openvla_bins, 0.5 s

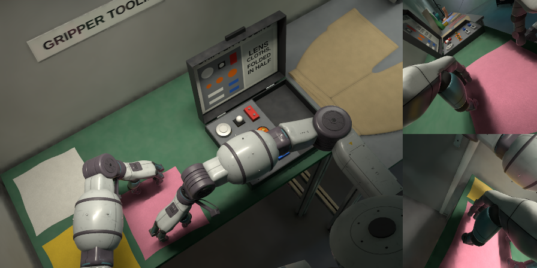R -89 317 1477, 4 49 87, -86 45 -21, 55, tips 22 20 153, 30 95 155, 6 97 154. L -192 181 1583, 4 50 87, -86 45 -22, 55, tips 21 -20 153, 30 -96 155, 6 -96 155. Base. Camera 1490, -4 -49 -87

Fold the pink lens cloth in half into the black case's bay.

128 134 138 128 128 128 119 128 128 128 128 128 128 128 128 128 128 129 130 128 128 128 120 128 128 128 128 128 128 128 128 128 128 128 128
